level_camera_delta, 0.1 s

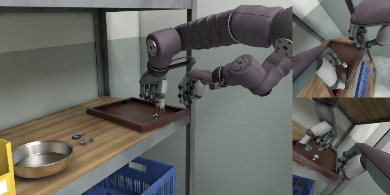R 123 279 1025, -39 83 41, -58 -56 59, 0, tips 15 35 140, 21 46 141, 4 46 140, -13 47 136, -27 49 121. L 33 296 969, 0 100 0, 23 0 -97, 15, tips 15 -19 122, 16 -64 122, 7 -35 79, -9 -32 70, -22 -32 62. Camera 341, -1 25 97, 100 2 0

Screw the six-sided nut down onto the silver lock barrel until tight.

R498500502500500502501t501508497i499495497m500498499r500501500l500500500 L505496488500479500501t500500500m500500500r500500500l500500500
